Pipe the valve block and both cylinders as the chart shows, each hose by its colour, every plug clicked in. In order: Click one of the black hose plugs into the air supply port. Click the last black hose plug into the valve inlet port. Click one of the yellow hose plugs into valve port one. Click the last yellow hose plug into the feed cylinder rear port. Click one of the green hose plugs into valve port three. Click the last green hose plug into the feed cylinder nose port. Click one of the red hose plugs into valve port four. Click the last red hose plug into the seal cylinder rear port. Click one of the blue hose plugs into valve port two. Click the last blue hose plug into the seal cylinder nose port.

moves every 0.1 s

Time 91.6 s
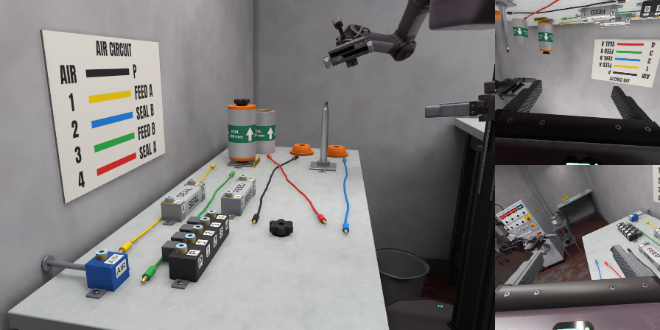C515 R571496527478517404410534527110e648484638 L593522442421514560439497421110e654438397

R501499501 L501499501
B502501502
B508505506
B517510511
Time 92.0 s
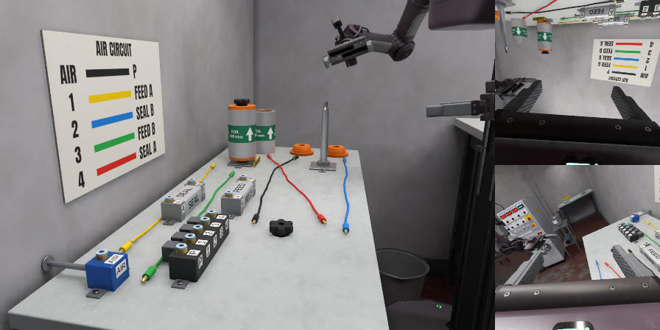C515 R569495525479517404410534526110e645484637 L593522441420514559440497420110e654438396

B526515516
B533519521
B539523526
B544526530
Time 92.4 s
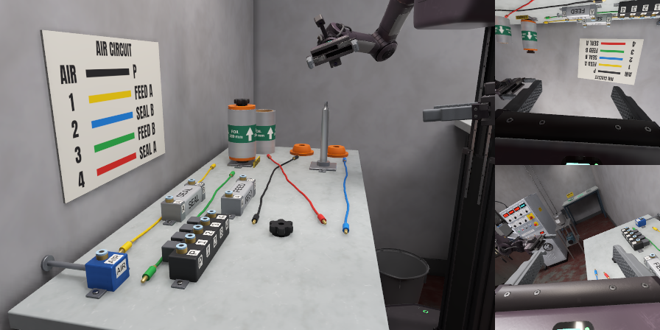C515 R554496508485517403408534520110e625484627 L584522426416514553446497416110e649438387

B548529533
R502500500 B551531535
B554532536
B555533537
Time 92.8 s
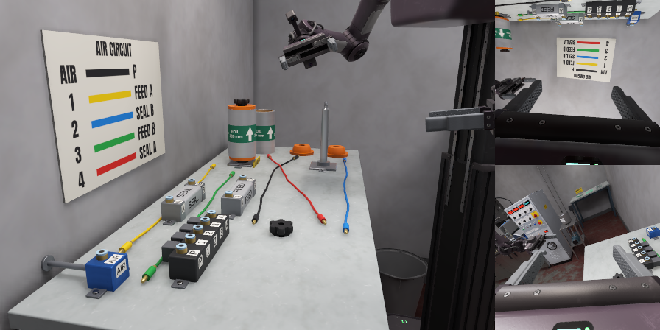C515 R535496481496517402407534510110e593484607 L573522402411514544455497411110e642438371

B554533537
B552531535
B549529533
B545527531
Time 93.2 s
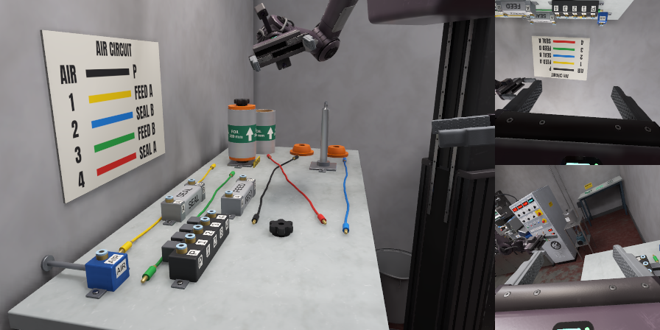C515 R519496452507518402406534500110e563484584 L565522378407514534465497406110e637437354

B540524527
B534520522
B527515518
B519511513
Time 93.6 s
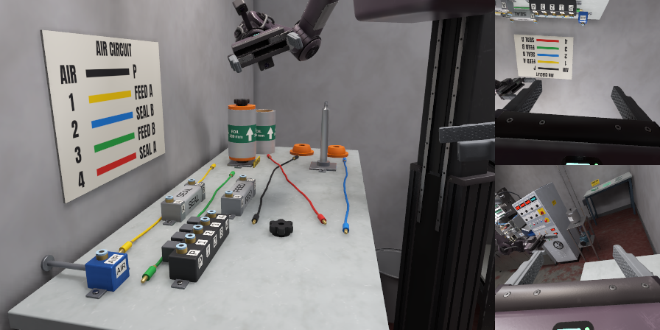C515 R510496433513518402406534494110e545484567 L561523362405514528471497404110e635437343

B510506507
hold
hold
hold
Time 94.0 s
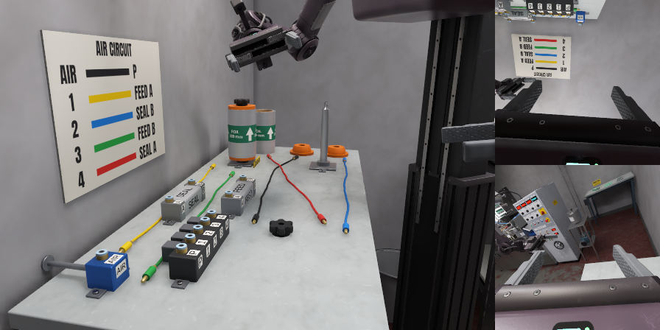C515 R510495433514517402406534493110e542484564 L562522362405514527472497404110e635437341

hold
hold
hold
hold
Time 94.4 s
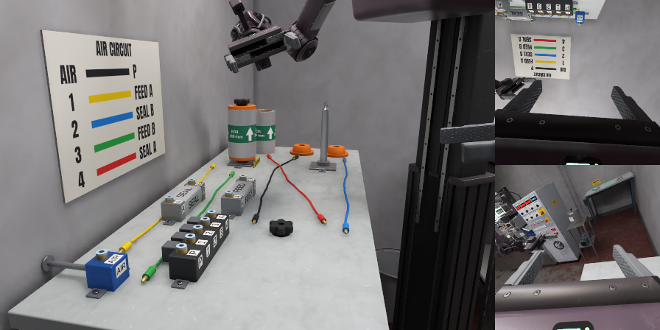C515 R509496432514518402406534493110e541484563 L561522361405514527472497404110e635438341

hold
hold
hold
L500500501
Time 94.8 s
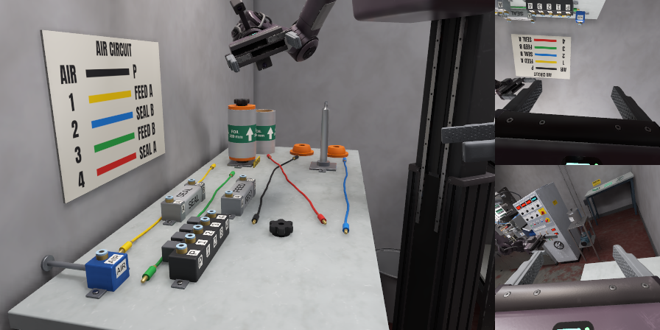C515 R510496432514517402406534493110e542484563 L562522361405514527472497404110e635438341

R500504501e499505499 L500504500e500504500
R500509501e499510499 L500509501e500509500
R501514501e499516499 L501514502e500515500
R501518501e500520499 L501518502e500519500
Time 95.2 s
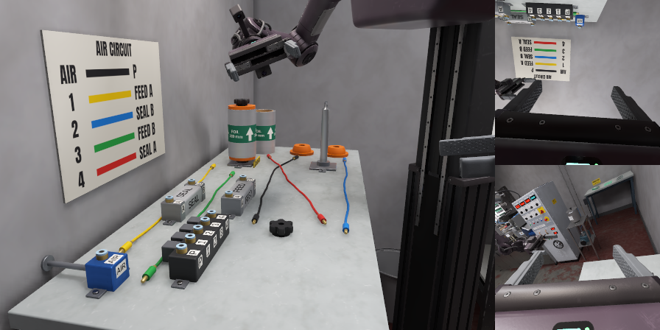C515 R510501432514518402406534493110e542488563 L561528361405514527472497404110e635442341

R501523502e500521499 L501522501e501523501
R501526502e500521499 L500525501e502526501
R501523501e500521499 L501523501e501523501
R500520501e499521499 L501520501e500520500
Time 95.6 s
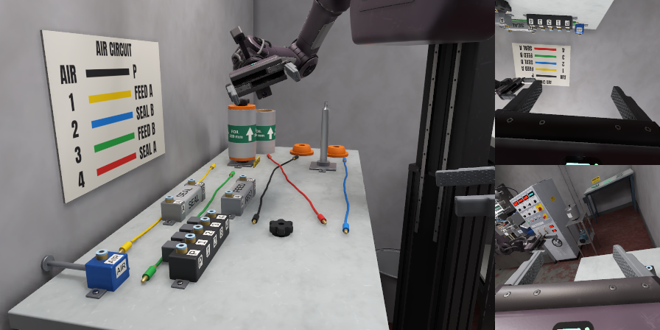C515 R510511432514517402406534493110e542497563 L561538361405514527472497404110e636452341

R500519502e499520500 L501519501e500519500
R501520502e500521500 L500520502e500521500
R501520501e500521499 L500520502e500521500
R500519501e499520499 L500518501e499520500
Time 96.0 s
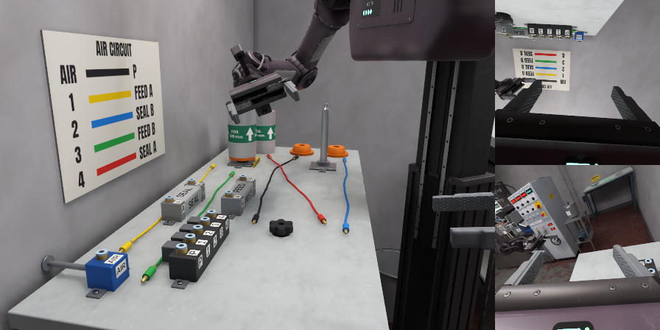C515 R510521432514518402406534493110e542506563 L561547361405514527472497404110e636461341

R500518501e499519500 L501517501e499518499
R501519502e499520500 L501518501e500519500
R501520502e500521500 L501520501e500521500
R500519502e500521499 L501520502e500521500
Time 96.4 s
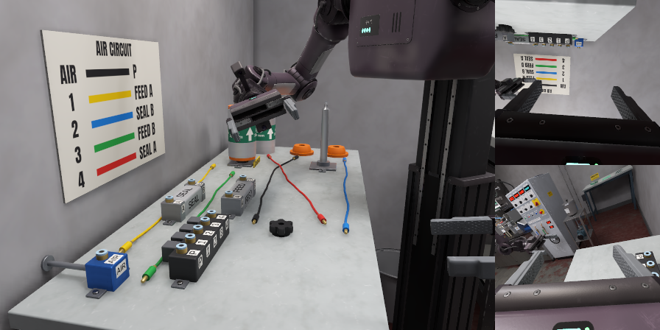C515 R510529432514518402406534493110e542515563 L562556361405514527472497404110e635470341

R500519501e499520499 L499519501e500520500
R501519501e499520500 L500519501e500519500
R501519501e499521500 L501518501e499519500
R501519501e500521500 L501519502e499520500
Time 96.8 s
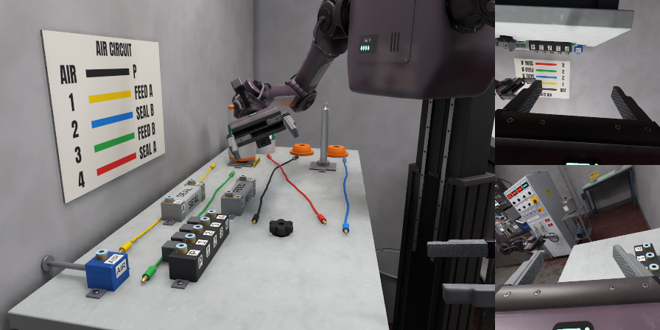C515 R510538432514518402406534493110e542524563 L562565361405514527472497404110e635479341

R501519501e500521499 L500520501e500521500
R500519502e500520500 L501519501e500520500
R500516502e499520500 L501515501e498516499
R501510501e498516500 L500510501e497511498
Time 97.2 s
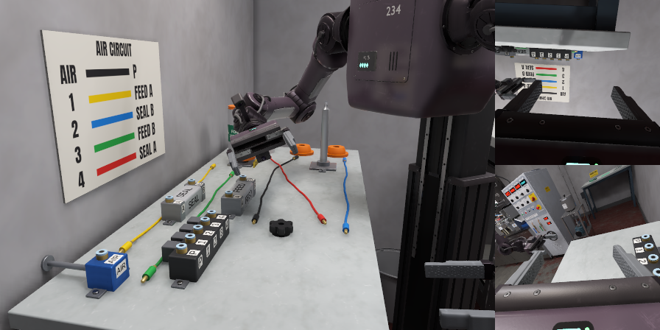C515 R510546432514518402406534493110e542533563 L561572361405514527472497404110e635487341

R501504501e499509500
hold
hold
hold
hold
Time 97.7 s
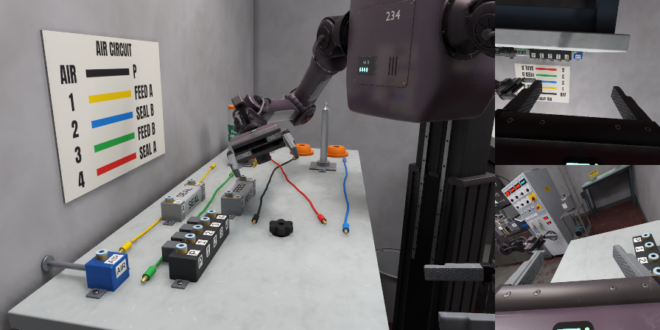C515 R510546432514518402406534493110e542535563 L561573361405514527472497404110e635488341

R499500501503500501491
R498499501506500501471
R495500501510500502500
R492503502514501503460 L501500501
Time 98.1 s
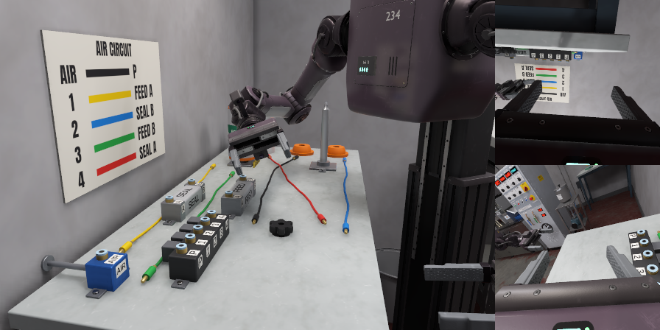C515 R508546432513529405405532497083e538534563 L561573361405514527472497404110e635488341

R489507505516501504468
R487512507517501504462
R486519511518501504500
R487524515519501505483
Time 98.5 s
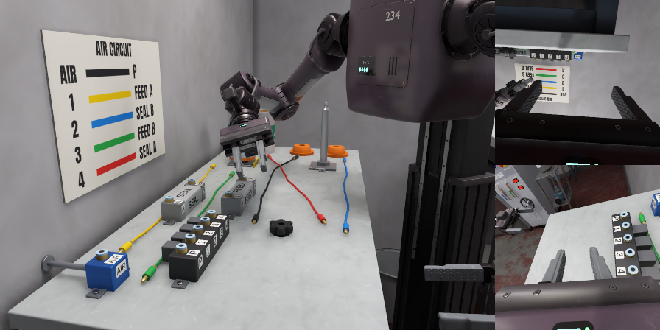C515 R502553435509554416404526507031e528531560 L561573361405514527472497404110e635488341

R491528521518501506500
R496530527518501506500
R503532534518501507500
R508531537516502507500
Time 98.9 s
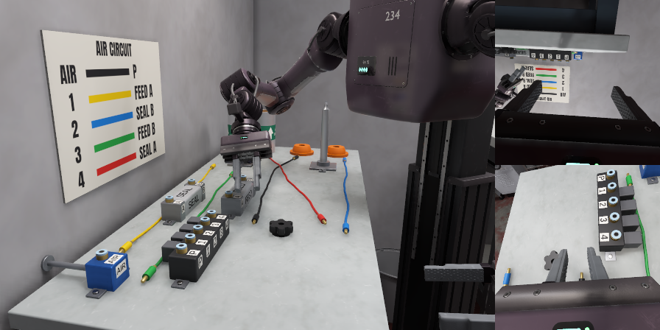C515 R501567447501575433402513514030e524526562 L561573361405514527472497404110e635488341

R512528536514503507500
R514524532513502507500
R512518523510502506500
R507511513506502504500
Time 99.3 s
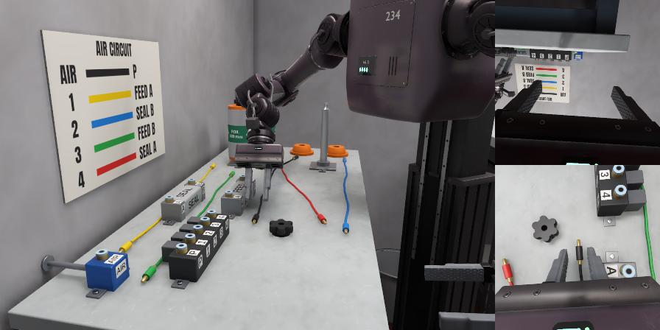C515 R506576459491584447402501519030e528521569 L562573361405514527472497404110e635488341

R503505506
hold
hold
R500504500
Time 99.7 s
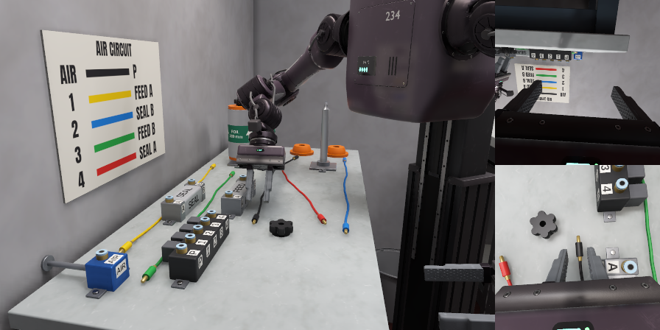C515 R506577460490585448402500519030e529520569 L561573361405514527472497404110e635488341

R500508499
R500512498
R499515497
R499515497
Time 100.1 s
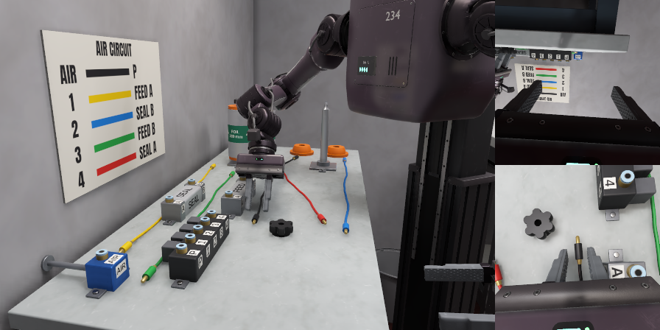C515 R506583458490585448402500519030e530523568 L561573361405514527472497404110e635488341

R500514498
R500510498
R500507499e504507497
R500503500
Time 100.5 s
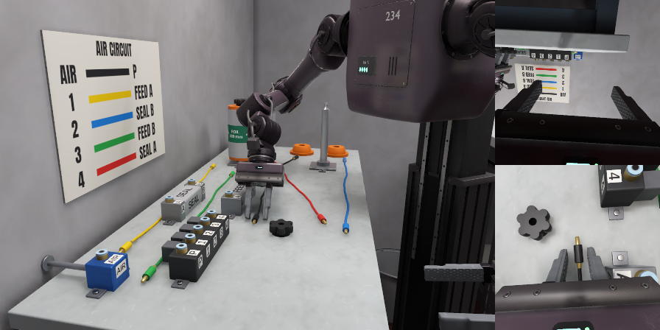C515 R505587457490585448402500519030e531526567 L562573361405514527472497404110e635488341

hold
hold
R501501501500499500470
hold
hold
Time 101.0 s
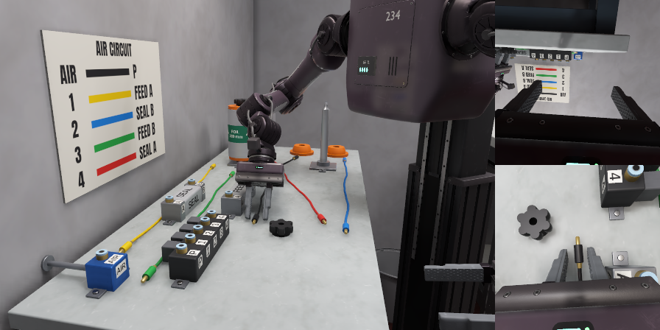C515 R505587457490585448402500518030e531526567 L561573361405514527472497404110e635488341

hold
hold
hold
hold
hold
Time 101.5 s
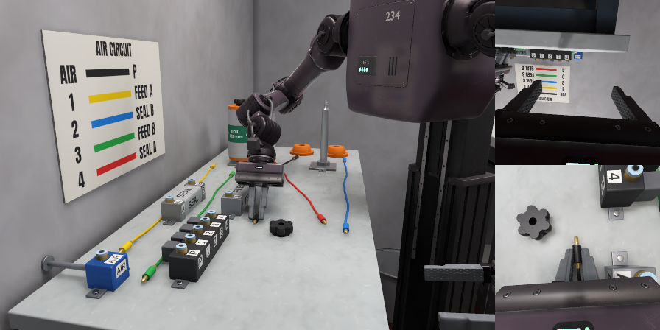C515 R505587457490585448402500518012e531526567 L561573361405514527472497404110e635488341

R501497501500502499500 L500499501499501499500
R502493501499504497500 L499498501498501499500
R501488501498507495500 L497497501496502498500
R501485501498509492500 L495497501495504497500
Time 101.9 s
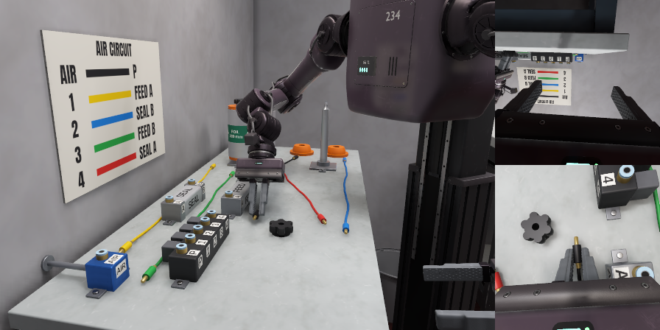C515 R506583457491584447404506526012e531525567 L560572361406518529469494405110e634486340

R501486499498512490500 L493496502493505496500
R500488498497514489500 L491496502492505495500
R500490498497514488500 L488496501491505495500
R501491497497514488500 L485496501491505494500
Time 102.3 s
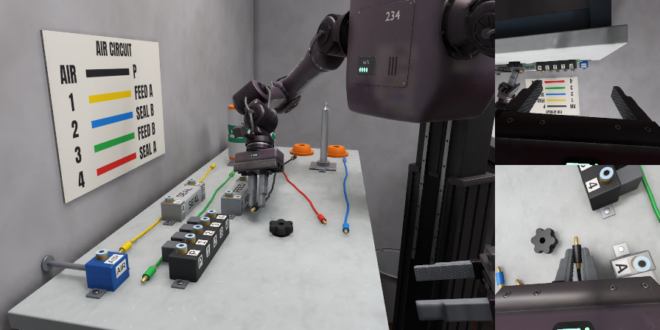C515 R506578456495584445414523544012e530526566 L556571361410528533462485409110e630477339

R499490496496515488500 L482496501491505494500e486477498
R499490495496515488500 L480495501490505494500
R498491495496514487500 L477496502490505494500
R497491494496514487500 L474495501491505494500
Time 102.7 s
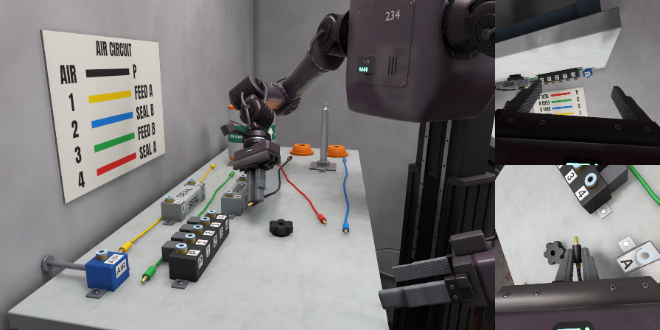C515 R505574454498581442432541560012e529527564 L546570362416541535453476415110e624468338

R495491493496514488500 L473494501491504494500
R495491492497514488500 L471493501491503493500
R494492491497514488500 L470491501491502493500
R493492489496514488500 L469489500492502494500
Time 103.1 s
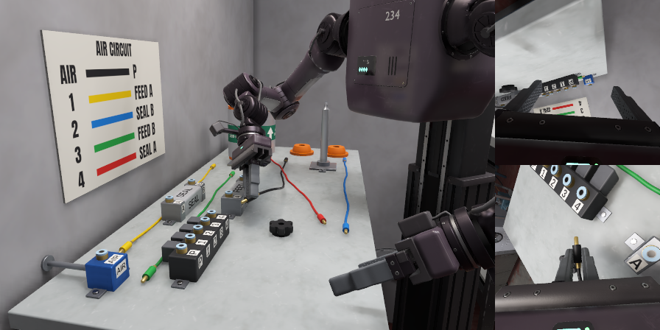C515 R502571449500578438455555570012e528530561 L532567361422554532447470421110e621461339

R492492489496514487500 L470488499493501494500e491490501
R491491488496513487500e497511486 L472485499494499494500e489489502
R489491487496513487500 L475482498496498495500e490486503
R488492486496514487500 L478478497497497495500e492484505
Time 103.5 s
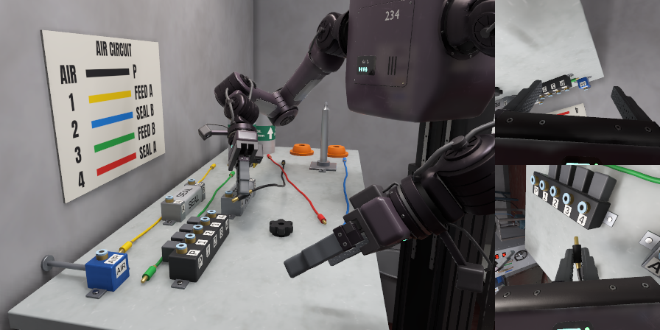C515 R497567443502574433482566573012e527534555 L520560360427562527445469422110e617456340

R486492485496514488500 L483475497499495495500e495481507
R486492485496513487500 L488473497501493495500
R485491484495513487500 L494473496502492496500
R483492483496513487500 L499473496504492497500
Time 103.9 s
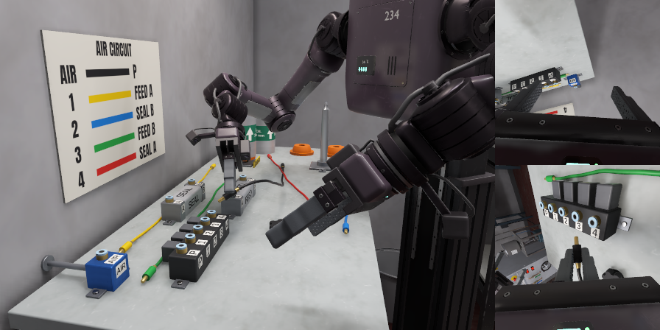C515 R491564436502569428511571569012e524538548 L515549358429567520452475416110e616447344

R482493482496513487500 L503476497506491497500
R481493481496513487500 L506479497507491498500
R480493481496513487500 L507482498508491498500
R479493481496513487500 L508484498508491499500
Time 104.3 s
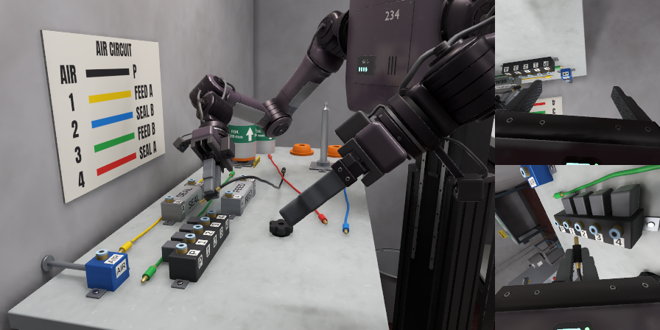C515 R482561427502565424538570560012e520540539 L517540357428567518463486408110e622441349

R478494480496513487500 L508488499508492499500
R477494480496513486500 L506490499508493499500
R476495480496513486500 L505493500506494499500
R475495480497513486500 L504494500505495500500
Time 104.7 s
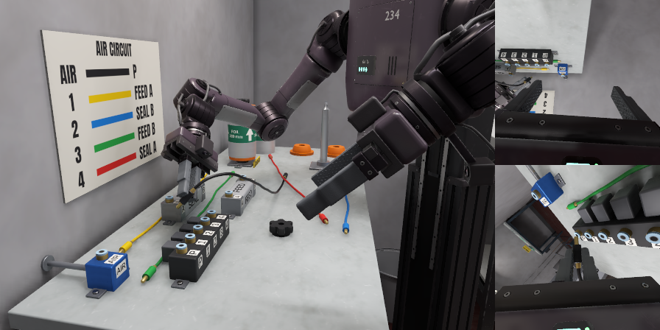C515 R471559418500560420563562547012e516540529 L520537356428567518473497404110e626438352

R476496480497513486500 L503496501504496500500
R476496480497513487500 L503497501503497500500
R475497481497513487500 L502498501
R476497482496512486500
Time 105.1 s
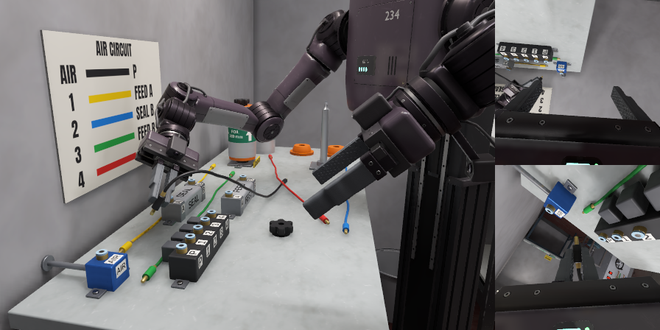C515 R460558408497557418582548530012e512539518 L520536356427566518477500403110e628438353

R476498482496512485500
R477500483497513486500
R478501484498513486500
R480501486498512486500
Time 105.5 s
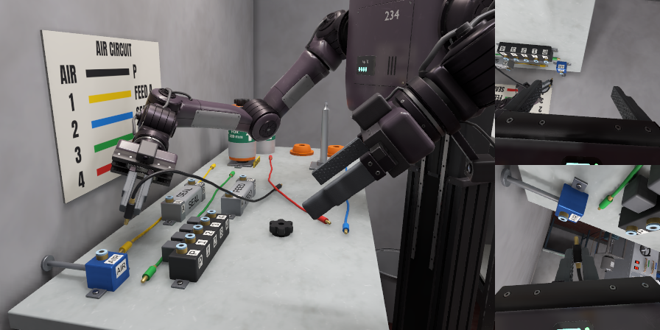C515 R450559400494554416595529512012e509536508 L520536356427566518477500403110e627438353

R482502487497512486500
R484505489498512485500
R487507491498511486500
R489507493499510488500
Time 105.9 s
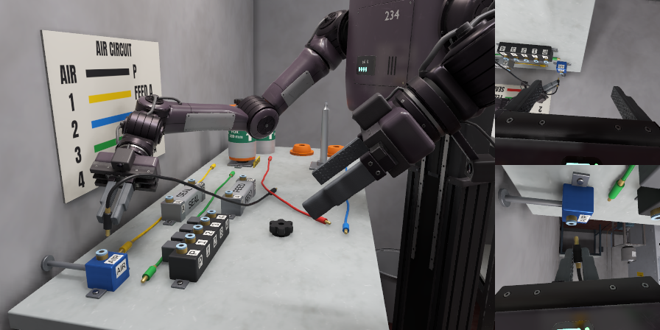C515 R443562395491554416600508495012e507533501 L520536356427566518477500403110e627438353

R493507496499508491500
R496505498499505494500
R499503500500503497500
R500500501500501499500
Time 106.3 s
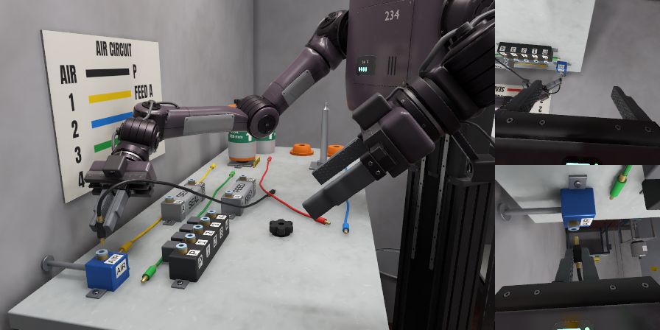C515 R441564394489554417599500487012e508532498 L520536356427566518477500403110e628438353

hold
hold
hold
hold
R501498502 L501498502
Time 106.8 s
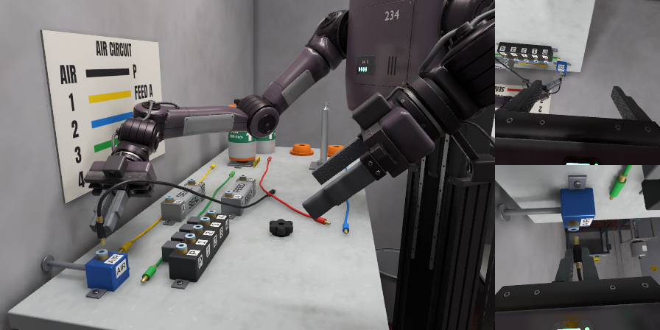C515 R441564394490554416599500488012e508532498 L520536356427566518477500403110e628438353

R501498503 L502498503
R501498503
hold
hold
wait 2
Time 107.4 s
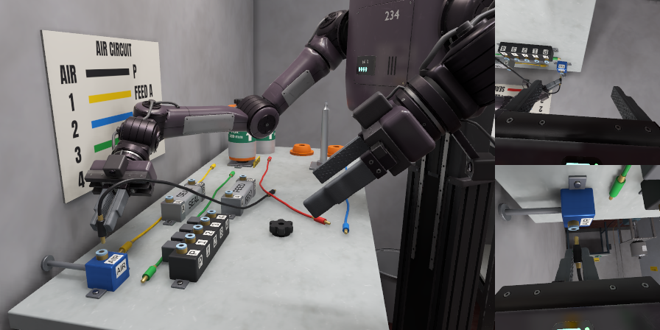C515 R441564394490554416599500488012e508532498 L521535356427566518477500403110e628438353

hold
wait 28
R499502501
R498505500
R498504500
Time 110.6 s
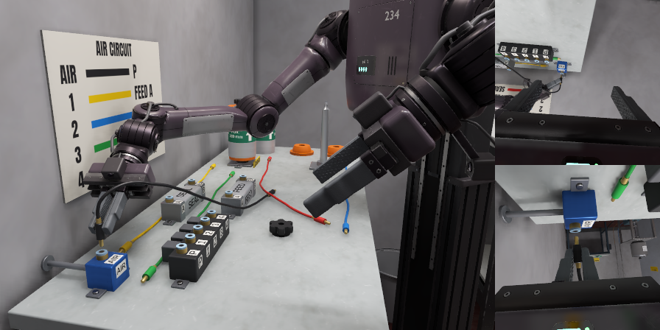C515 R440565394490554416599500488012e507532498 L521535356427566518477500403110e628438353

R500503501
R501504502
R502508502
R501511502
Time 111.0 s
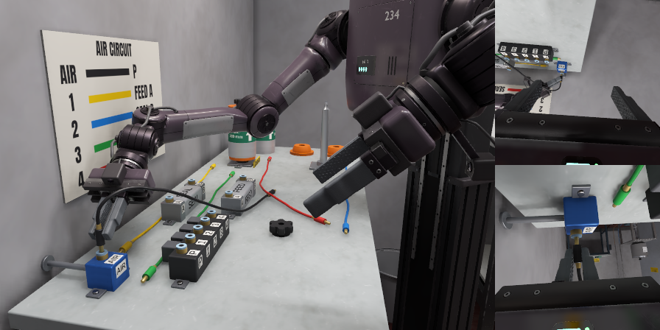C515 R440568394490553416599500488012e507532497 L521535356427566518477500403110e628438353

R501511501
R501509502
R501509502
hold
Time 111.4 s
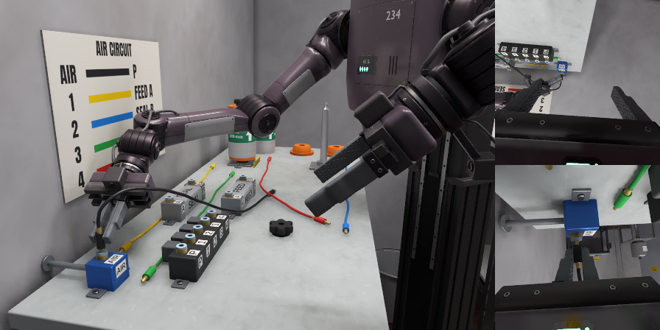C515 R440569394490552415599500488012e507532497 L521535356427566518477500403110e628438353

hold
hold
R501512502
R501517502
R501522502
